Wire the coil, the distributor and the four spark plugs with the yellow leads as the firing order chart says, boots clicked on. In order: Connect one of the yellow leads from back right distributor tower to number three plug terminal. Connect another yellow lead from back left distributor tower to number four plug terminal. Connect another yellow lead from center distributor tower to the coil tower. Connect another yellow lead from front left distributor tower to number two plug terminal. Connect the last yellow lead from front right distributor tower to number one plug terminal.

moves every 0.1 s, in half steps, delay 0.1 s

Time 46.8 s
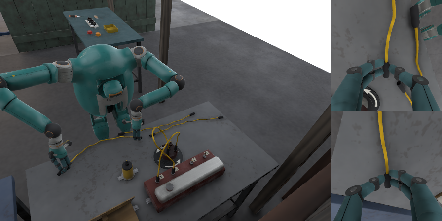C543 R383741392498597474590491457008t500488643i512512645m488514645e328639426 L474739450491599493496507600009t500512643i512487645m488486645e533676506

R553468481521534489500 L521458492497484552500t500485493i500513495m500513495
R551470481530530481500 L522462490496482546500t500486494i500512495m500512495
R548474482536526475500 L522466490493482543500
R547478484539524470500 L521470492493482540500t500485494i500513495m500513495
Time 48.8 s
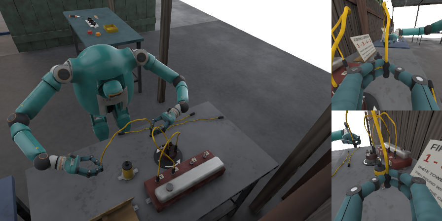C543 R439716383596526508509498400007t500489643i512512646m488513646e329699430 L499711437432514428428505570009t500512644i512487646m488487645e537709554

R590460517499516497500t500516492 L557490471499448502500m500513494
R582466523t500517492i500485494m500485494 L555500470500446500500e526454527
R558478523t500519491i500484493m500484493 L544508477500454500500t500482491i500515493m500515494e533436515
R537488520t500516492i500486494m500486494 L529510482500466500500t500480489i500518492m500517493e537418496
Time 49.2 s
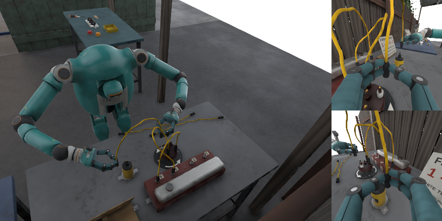C543 R455709387597524501502498400007t500488644i512512646m488513646e334697427 L510711432459514410410505542008t500512644i512487645m488487645e540704558

R524492519t500517492 L520510486499472502500t500483491i500515493m500514494e538400479
R522494518 L523512488499472502500t500485493i500514495m500513495e534394467
R523496521 L529516490500470500500t500483492i500515494m500514494e520420463
R522500525 L532528489503468499500t500485493i500514495m500513495e507458465
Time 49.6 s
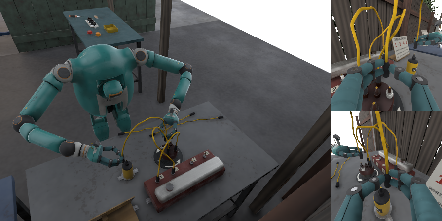C543 R461708391597525501502498400007t500488644i512512646m488513646e337695424 L516713428482512402402505519008t500512644i512487646m488487646e548681553

R519506518 L522532490503478499500i500514494
R515512514 L513526494502490501500
L507514497500496500500
hold
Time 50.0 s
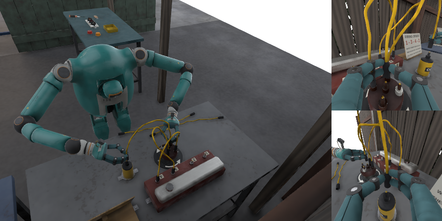C543 R464709394597525501502498400007t500488644i512512646m488513646e339694423 L520718427492513401401505509008t500512644i512487646m488487646e548681550

hold
R500500500
hold
R500502500 L499502502
R500506500 L499504502502500501500
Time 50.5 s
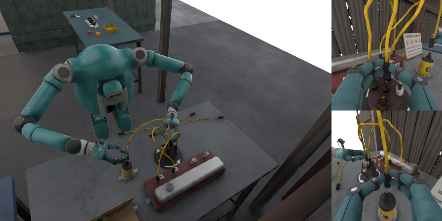C543 R464709394597525501502497400007t500488644i512512646m488513646e339695423 L520718427492513401401505509008t500512644i512487646m488487646e548682550

R497510501 L500508500
R496510502 L500510500503500499500
R496510502 L499510502
R496510502 L499508502502500501500
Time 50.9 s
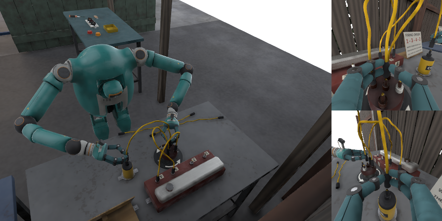C543 R464711395597525501502497400007t500488644i512512646m488513646e339696424 L520720427492515401401505509008t500512644i512487646m488487646e548682549

R496512502498500499500 L499510502502500501500
R497512501 L500510500
R500512500 L500512500
R500510500 L500512500
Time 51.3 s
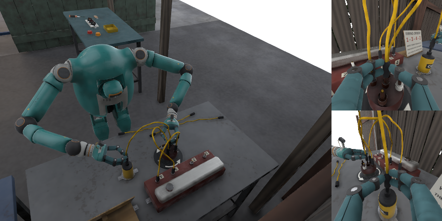C543 R463714395597524501502497400007t500488644i512512646m488513646e338698425 L520722427492515402400505509008t500512644i512487646m488487646e547683549

R500510500 L500512500
R500512500 L501510498
R502512501 L501510498
R501512498 L500510500
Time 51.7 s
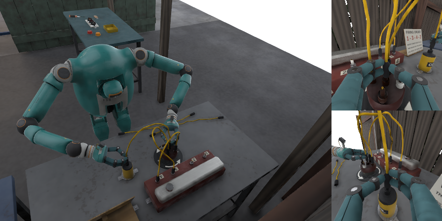C543 R463716395597524501502497400007t500488644i512512646m488513646e339700426 L520725427492515402401505509009t500512644i512487646m488487646e547685549

R501512498 L498512499
R500516500t500519490i500483493m500483493 L499514497t500482491i500516493m500515493
R502520501t500522488i500481491m500481492 L501518498t500479489i500518491m500518492
R503522499t500524486i500479490m500479491 L500520500t500477487i500520490m500520491
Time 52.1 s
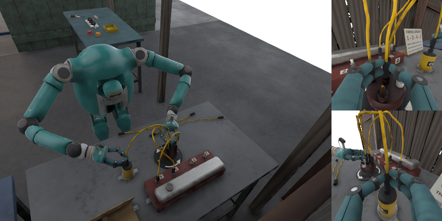C543 R463717395597523501501496400007t500488644i512512646m488513646e339702427 L520726427492515401400505508008t500512644i512487646m488487645e546687549

R503522499 L498520499m500519491
R501526498 L499524497
R501528498 L499528497
R503532499 L501530498
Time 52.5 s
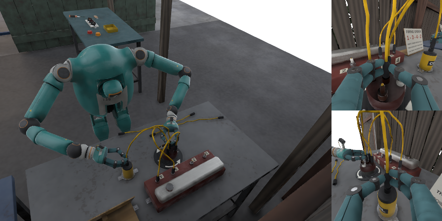C543 R463718395597522500501496400007t500489643i512512646m488513646e340703427 L520727427493514401401506508008t500512643i512487646m488487645e546688549

R503536499 L501534498
R503504495500500500500 L503504495500500500500
R504504498502500504500 L502502497503500502500
R504504498
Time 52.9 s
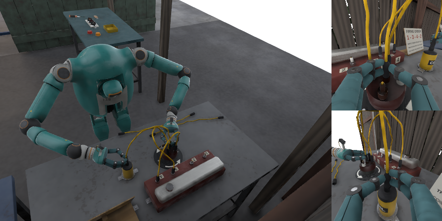C543 R463719395597523500501497400007t500489643i512512646m488513646e339703427 L520727427493514401400505508008t500512643i512487646m488487645e546689549

hold
hold
hold
L499504497503500499500
R503504499501500503500
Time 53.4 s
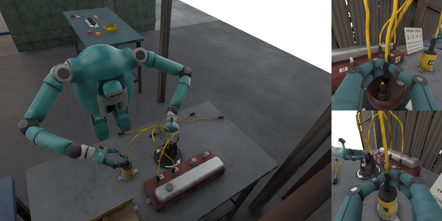C543 R463718395597523501501497400007t500489643i512512646m488513646e339703427 L520727427493515401400505508008t500512643i512487646m488487645e546688549

R503502499 L499502497502500501500
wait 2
Rt500523487 Lt500482491i500515494m500515494
Rt500516492i500486494m500486494 Lt500494497i500505498m500505498
R503504499t500502498i500498498m500498498 L499504497t500501500i500499500m500499500
Rt500492502i500506501m500506501 Lt500502500i500498500m500498500
Rt500490502i500508501m500507501 Lt500503500i500497500m500497500
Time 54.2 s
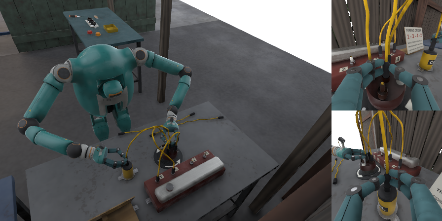C543 R463718395597524500501497400009t500487643i512513646m488514646e339702427 L520727427493516402400505508011t500513644i512485646m488485646e546687549

Rt500490502i500508501m500507501
Rt500495501i500504500m500503500
Rt500499500i500501500m500501500
Rt500501500 L501500503t500501500i500499500
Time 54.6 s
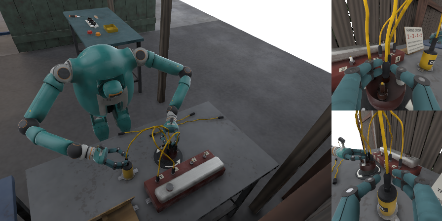C543 R463719395597525501501497400026t500478645i512520647m488520647e339702427 L520728427492516402400505508016t500516644i512483646m488483646e546687549

R490496501 L502498513t500503501i500498500m500499500
R480492502 L502494527t500504502m500498501
R466490510500498507500 L508492553503502499500i500498501m500498501
R455490520499496518500 L514492578505504499500t500502501
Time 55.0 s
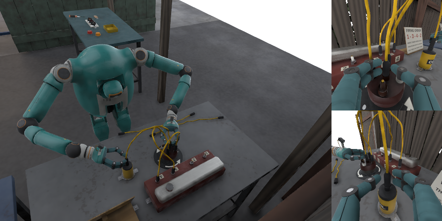C543 R461718395597525501501497400024t500479645i512520647m488520647e335699427 L520727431492516402400505508020t500519645i512481646m488482646e547684555

R461492530499492530500 L522492592518510497500t500502500m500499500
R473498537498490538500 L527494591531516495500
R482504543497490545500 L532496582539520493500t500501500m500499500
R485508549496492546500 L534500576543522491500
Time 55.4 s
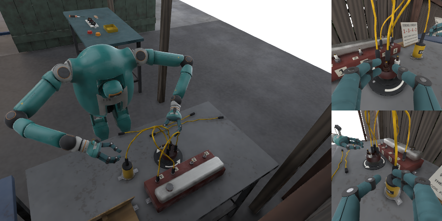C543 R453717402588547505508496400024t500479645i512520647m488520647e331680422 L525725450485532406402506518024t500521645i512480647m488481646e548669571

R488510556497492545500 L539500575544522489500
R489514561498492543500 L542500574543522486500
R492516568496492542500 L543502572541524485500
R495516571494492541500 L545502569542524483500
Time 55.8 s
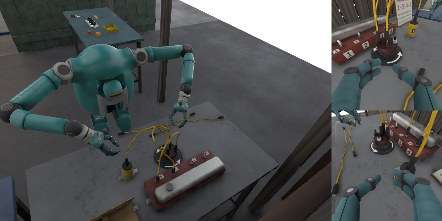C543 R449720414568573508515497401024t500479645i512520647m488520647e337670418 L534726467476561425407506535024t500521645i512480647m488480646e546658579

R498518573493492540500 L548504568542522481500
R500520574494492538500 L549508566539522477500
R501522577494492538500e581488481 L549510566539522477500
R502524578494492538500e594488484 L547512565538522476500
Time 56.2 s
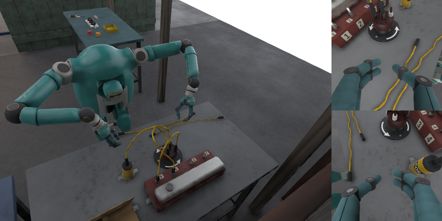C543 R448724430544590507521497402024t500479645i512520647m488520647e351667414 L544727482476584450415507552024t500521645i512480647m488480646e545652580

R503524576492492537500 L546514563537522473500
R503528576491494539500 L544520563536522470500
R504528575489494538500 L539522560535522469500
R505528573489494538500 L534524560534524467500
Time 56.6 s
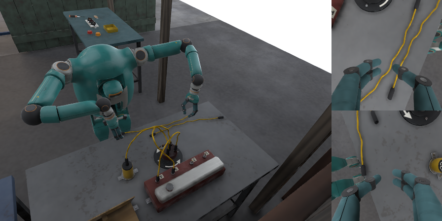C543 R448729444521598502527497404024t500479645i512520647m488520647e368666412 L553730495487596475424507565024t500521645i512480647m488480646e545652579

R506532569489498538500 L529528557532524466500
R504534563490500536500 L525532552529520466500
R503538553493500528500 L519538546521516473500
R502538543494500518500 L514538539514512480500
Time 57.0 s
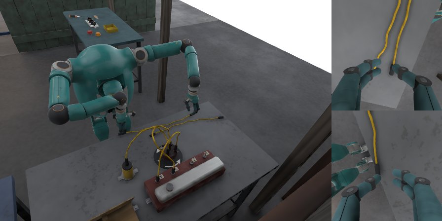C543 R448736459493600494530496405024t500479645i512520647m488520647e394668417 L560736508509600499438507578024t500521645i512480647m488480646e545653578

R501534526497500510500 L508534526509506489500
R500524512 L503526511
L501514503
hold
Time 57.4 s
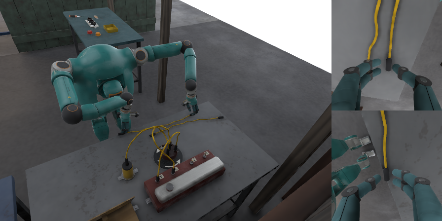C543 R448743465484598491530496405024t500479645i512520647m488520647e403672421 L563744514518598505443507582024t500521645i512480647m488480646e546655579

hold
hold
R500502500
R498504499t500505499i500496499m500496499 L501504503
R498506499t500502500i500498500m500498500 L501506505
